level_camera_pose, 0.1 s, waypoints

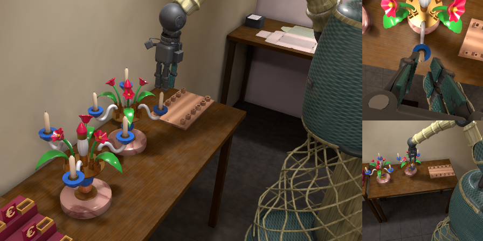R -9 590 1187, -5 100 1, 55 2 84, 24. Base. Camera 885, 4 53 85, 100 -8 0
R498647547495600501555502584024 B500500500

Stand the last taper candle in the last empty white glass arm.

R505641548495600500555503584024
